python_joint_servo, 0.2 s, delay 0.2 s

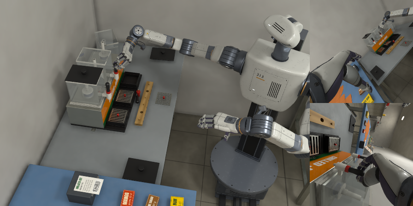R joints -43 55 82 75 -71 73 54, 297 -789 279, 67 -53 -52, 62 78 0, 16, tips 14 31 124, 23 62 125, 6 62 125, -10 43 56, -22 42 51. L joints 84 7 -42 69 97 -82 -30, 573 -88 458, 0 -36 -93, 0 93 -36, 96, tips 15 12 123, 21 -106 124, 4 -106 125, -13 -107 122, -28 -104 102. Torso joints 620. Base. Camera 1433 153 1527, -59 -35 -73, -52 85 1
right.servo_j([-0.749, 0.956, 1.427, 1.303, -1.241, 1.272, 0.948])
right.gripper.move(0.016)
right.move_thumb(0.014, 0.031, 0.124)
right.move_index(0.023, 0.062, 0.125)
right.move_middle(0.006, 0.062, 0.125)
right.move_ring(-0.010, 0.043, 0.056)
right.move_little(-0.022, 0.042, 0.051)
left.servo_j([1.474, 0.128, -0.732, 1.199, 1.688, -1.426, -0.532])
left.gripper.move(0.096)
left.move_thumb(0.015, 0.012, 0.123)
left.move_index(0.021, -0.106, 0.124)
left.move_middle(0.004, -0.106, 0.125)
left.move_ring(-0.013, -0.107, 0.122)
left.move_little(-0.028, -0.104, 0.102)
torso.move(0.620)
base.move(0.000, 0.000, 0.000)

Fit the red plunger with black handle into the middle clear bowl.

right.servo_j([-0.751, 0.958, 1.430, 1.304, -1.241, 1.273, 0.950])
right.gripper.move(0.021)
right.move_thumb(0.014, 0.027, 0.124)
right.move_index(0.023, 0.065, 0.125)
right.move_middle(0.006, 0.065, 0.125)
right.move_ring(-0.011, 0.042, 0.056)
right.move_little(-0.022, 0.042, 0.050)
